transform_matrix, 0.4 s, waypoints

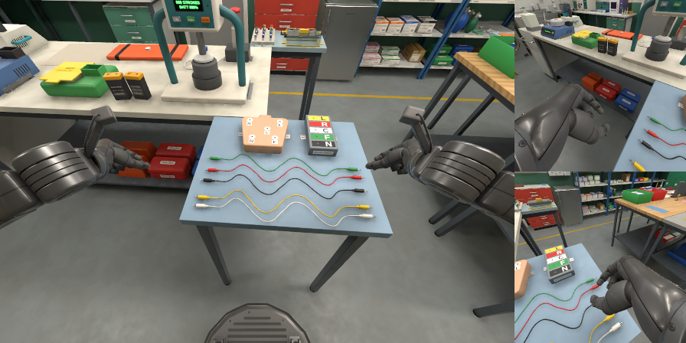R 436 -294 168, 44 37 -82, 64 -77 0, 11, tips 15 28 125, 16 65 125, 6 44 75, -10 40 66, -21 39 59. L 437 289 170, 44 -37 -82, -65 -76 0, 11, tips 15 -29 124, 15 -65 126, 6 -44 74, -10 -40 66, -21 -39 59. Base. Head 0 49. Camera 74 0 557, 65 0 -76, 0 -100 0
right matrix: 0.634 0.637 0.438 0.436 0.521 -0.771 0.367 -0.294 0.572 -0.004 -0.821 0.168; gripper: 0.011; thumb: 0.015 0.028 0.125; index: 0.016 0.065 0.125; middle: 0.006 0.044 0.075; ring: -0.010 0.040 0.066; little: -0.021 0.039 0.059
left matrix: 0.623 -0.646 0.442 0.437 -0.528 -0.764 -0.372 0.289 0.577 -0.001 -0.816 0.170; gripper: 0.011; thumb: 0.015 -0.029 0.124; index: 0.015 -0.065 0.126; middle: 0.006 -0.044 0.074; ring: -0.010 -0.040 0.066; little: -0.021 -0.039 0.059
base: 0.000 0.000 0.000
head: 0.000 0.857

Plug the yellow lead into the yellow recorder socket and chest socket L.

right matrix: 0.634 0.638 0.437 0.437 0.521 -0.770 0.368 -0.296 0.571 -0.006 -0.821 0.167; thumb: 0.015 0.029 0.125; middle: 0.006 0.044 0.074; ring: -0.010 0.040 0.067
left matrix: 0.625 -0.646 0.438 0.438 -0.529 -0.764 -0.370 0.288 0.573 -0.001 -0.819 0.170; thumb: 0.014 -0.029 0.124; index: 0.015 -0.066 0.125; middle: 0.006 -0.044 0.075; ring: -0.010 -0.040 0.067
base: 0.072 -0.041 -0.057
head: -0.002 0.855
